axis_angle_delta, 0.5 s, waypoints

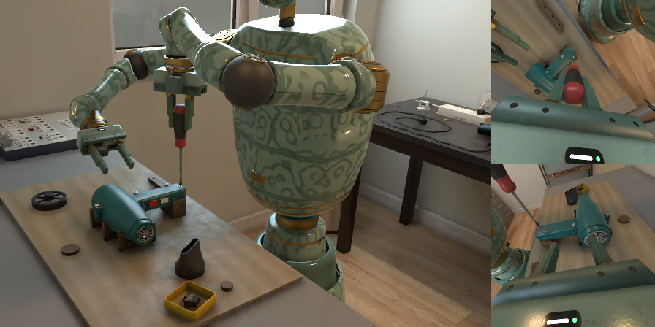R 473 -155 119, -1 91 -42, 100 2 1, 56. L 366 -35 243, 2 1 -100, -58 81 0, 29. Base. Camera 913 912 586, -57 -73 -37, -80 60 4

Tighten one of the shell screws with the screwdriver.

right position: 0.0 0.0 0.0
left position: 0.1 0.0 -0.4; rotation: 0.01 0.01 -1.00 68.8; gripper: 0.1
base: 0.0 0.0 0.0
